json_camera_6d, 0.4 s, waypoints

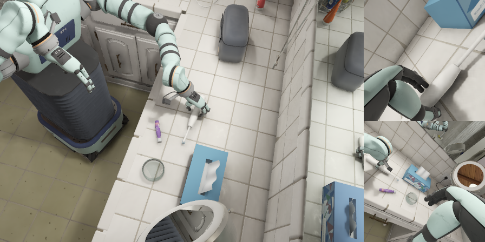R -297 -120 794, -5 46 89, 82 52 -23, 81, tips 13 -10 103, 18 89 104, 3 90 105. L 55 -39 1090, -2 40 92, -93 -33 12, 40, tips 13 -13 104, 18 -66 105, 4 -66 105. Camera 970, 4 -46 -89
{"right": {"position": [-0.297, -0.120, 0.794], "rotation": [0.565, -0.720, 0.402, 0.823, 0.521, -0.226], "gripper": 0.081, "thumb": [0.013, -0.010, 0.103], "index": [0.018, 0.089, 0.104], "middle": [0.003, 0.090, 0.105]}, "left": {"position": [0.055, -0.039, 1.090], "rotation": [-0.355, 0.854, -0.380, -0.935, -0.333, 0.123], "gripper": 0.040, "thumb": [0.013, -0.013, 0.104], "index": [0.018, -0.066, 0.105], "middle": [0.004, -0.066, 0.105]}}

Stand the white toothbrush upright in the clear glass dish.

{"right": {"position": [-0.296, -0.120, 0.795], "rotation": [0.565, -0.720, 0.403, 0.823, 0.520, -0.227], "gripper": 0.081, "thumb": [0.013, -0.010, 0.103], "index": [0.018, 0.089, 0.104], "middle": [0.003, 0.090, 0.105]}, "left": {"position": [0.057, -0.039, 1.090], "rotation": [-0.346, 0.854, -0.389, -0.938, -0.325, 0.121], "gripper": 0.029, "thumb": [0.013, -0.019, 0.104], "index": [0.018, -0.061, 0.105], "middle": [0.004, -0.062, 0.105]}}
